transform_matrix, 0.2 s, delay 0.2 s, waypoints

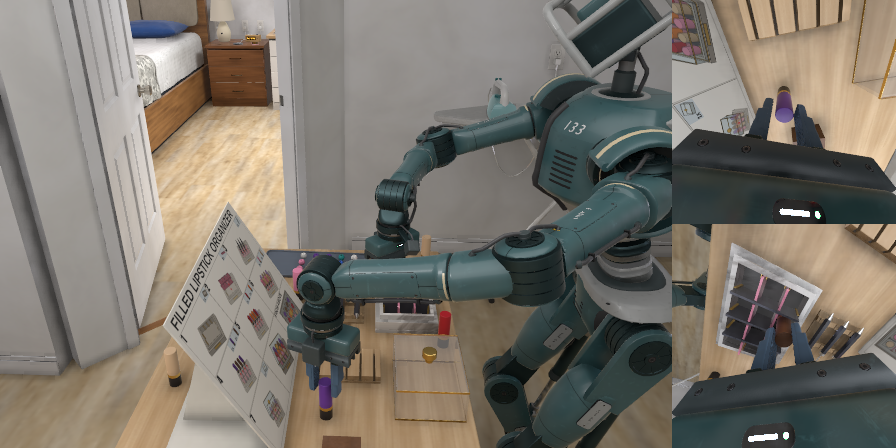R 448 72 80, 0 0 -100, 77 64 0, 22. L 556 380 70, -1 0 -100, -94 35 1, 31. Base. Camera 462 1108 736, 9 -89 -44, -100 -9 -1
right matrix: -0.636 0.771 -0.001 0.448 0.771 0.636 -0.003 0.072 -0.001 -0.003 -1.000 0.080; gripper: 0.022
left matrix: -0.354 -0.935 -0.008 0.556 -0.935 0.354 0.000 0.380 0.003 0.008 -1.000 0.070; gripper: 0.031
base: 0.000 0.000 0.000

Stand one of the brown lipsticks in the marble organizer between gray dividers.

right matrix: -0.641 0.768 0.001 0.448 0.768 0.641 -0.003 0.072 -0.003 -0.001 -1.000 0.077; gripper: 0.033
left matrix: -0.359 -0.933 -0.008 0.557 -0.933 0.359 0.005 0.380 -0.002 0.009 -1.000 0.070; gripper: 0.013
